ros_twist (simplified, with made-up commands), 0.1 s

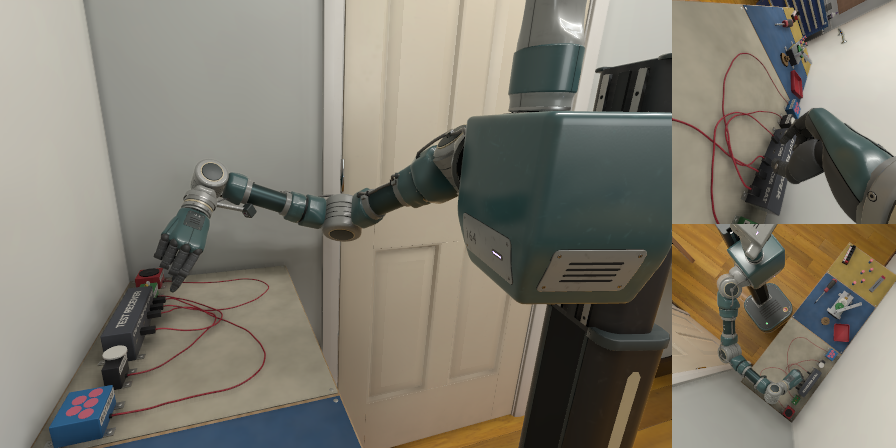R 605 -180 89, 42 17 -89, -29 95 5, 14, tips 15 26 124, 15 68 125, 7 43 71, -10 41 63, -22 40 57. Base. Camera 328 442 383, -5 -96 -28, -100 4 1

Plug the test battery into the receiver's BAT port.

twist: {linear: {x: -0.067, y: 0.054, z: 0.017}, angular: {x: 0.00, y: 0.00, z: 0.00}}
gripper: {position: 0.014}
thumb: {thumb_x: 0.000, thumb_y: 0.000, thumb_z: 0.000}
index: {index_x: 0.000, index_y: 0.000, index_z: 0.000}
middle: {middle_x: 0.000, middle_y: 0.001, middle_z: 0.011}
ring: {ring_x: 0.000, ring_y: 0.000, ring_z: 0.000}
little: {little_x: 0.000, little_y: 0.000, little_z: 0.000}
cmd_vel: {linear: {x: 0.000, y: 0.000}, angular: {z: 0.00}}
